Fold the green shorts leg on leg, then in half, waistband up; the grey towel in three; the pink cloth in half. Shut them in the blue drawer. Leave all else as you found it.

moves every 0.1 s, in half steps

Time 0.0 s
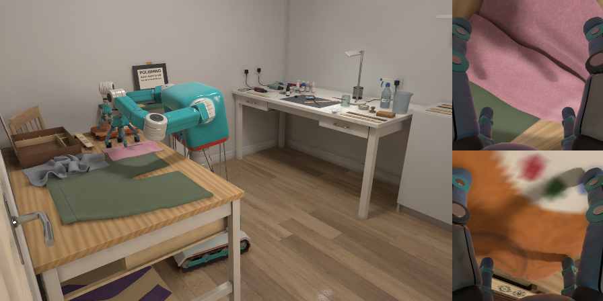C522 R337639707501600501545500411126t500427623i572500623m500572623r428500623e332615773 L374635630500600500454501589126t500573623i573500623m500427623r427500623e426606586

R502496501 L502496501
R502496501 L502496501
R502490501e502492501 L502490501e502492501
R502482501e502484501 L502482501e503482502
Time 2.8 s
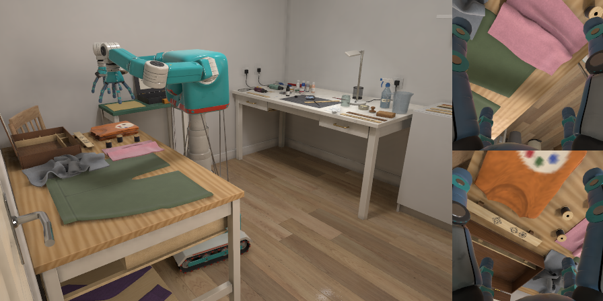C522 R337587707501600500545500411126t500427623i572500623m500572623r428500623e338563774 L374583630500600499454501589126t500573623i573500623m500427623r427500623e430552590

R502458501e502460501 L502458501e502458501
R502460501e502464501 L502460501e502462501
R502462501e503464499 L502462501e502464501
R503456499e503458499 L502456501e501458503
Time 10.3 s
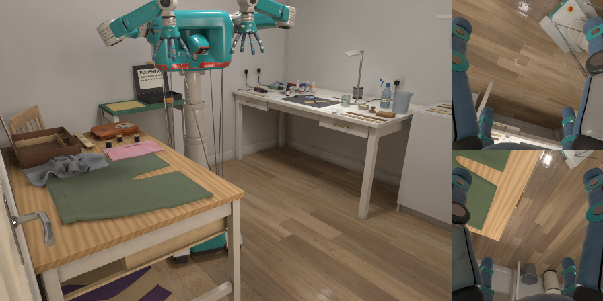C522 R448539615500600501594500533126t500427623i572500623m500572623r428500623e378513629 L528535642500600500406501466126t500573623i573500623m500427623r427500623e574500690

B494562552
R498498501500502500500 B494566537
L493496500 B492566546
B492567558
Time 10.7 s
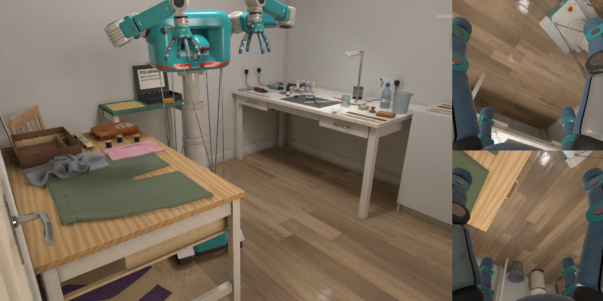C522 R458539615500600501590500543126t500427623i572500623m500572623r428500623e390513620 L536534650501600500410501457126t500573623i573500623m500427623r427500623e577500704

B493569555
B495571535
B496573509
L488494497 B496575498
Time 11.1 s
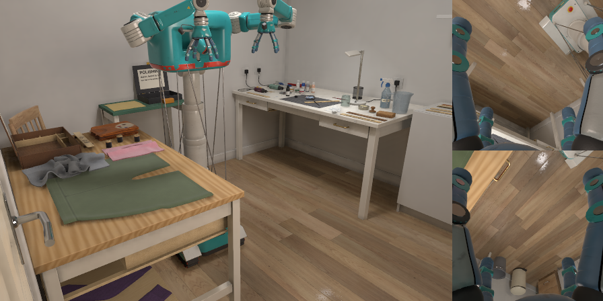C522 R475540615499600501584500554126t500427623i572500623m500572623r428500623e408513610 L547535660500600501416500446126t500573623i573500623m500427623r427500623e580500723

R488494503 B494575499
B493574510
hold
B498573519
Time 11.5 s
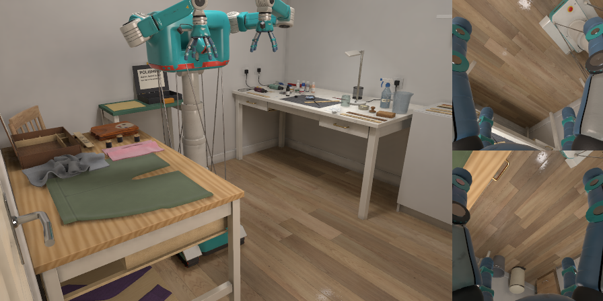C522 R475539617500600501583500555126t500427623i572500623m500572623r428500623e409513611 L547534663501600500417501444126t500573623i573500623m500427623r427500623e580500725

B505574495
L499500492 B509574480
B511574477
R494494507 B515574477
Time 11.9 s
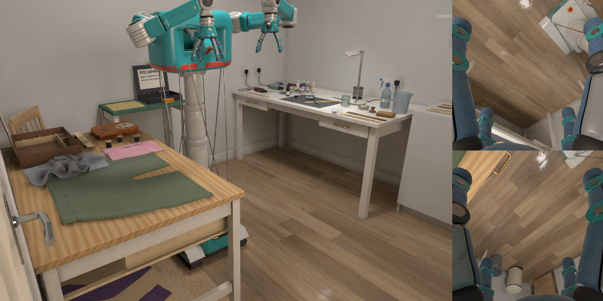C522 R483539612500600501582500558126t500427623i572500623m500572623r428500623e416513605 L553534660500600500419501441126t500573623i573500623m500427623r427500623e583500724

L500496506 B520573476
B524573476
R500500494 B529572476
B533571476
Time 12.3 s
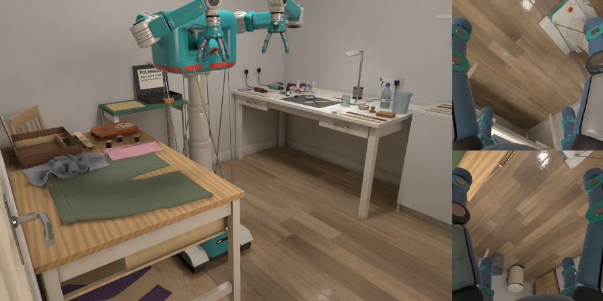C522 R490539603500600501582500558126t500427623i572500623m500572623r428500623e422513596 L560535651500600500419501441126t500573623i573500623m500427623r427500623e589500715

B537571476
B541570476
B545569476
L499498498 B548568476
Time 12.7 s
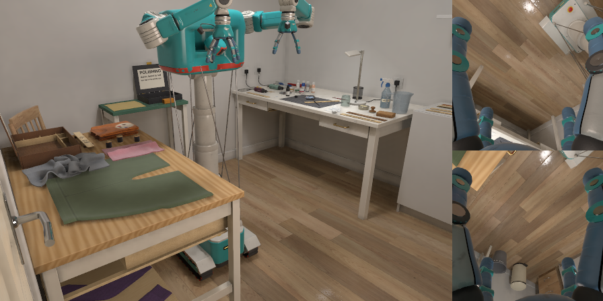C522 R500539588500600501582500558126t500427623i572500623m500572623r428500623e432513581 L571535636500600500419500441126t500573623i573500623m500427623r427500623e599500701

B551567476
B554566476
B557565476
B559564476
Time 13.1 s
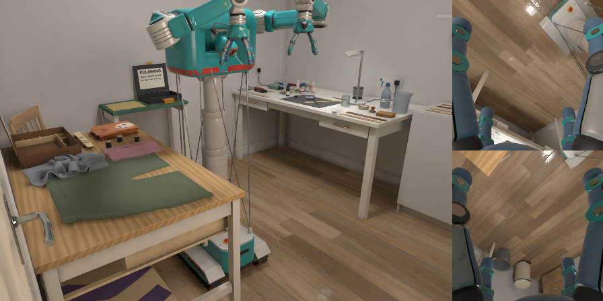C522 R514539568500600501582500558126t500427623i572500623m500572623r428500623e446513562 L584535617500600500419500441126t500573623i573500623m500427623r427500623e613500682

B562563475
B564561475
B566560475
B568559475
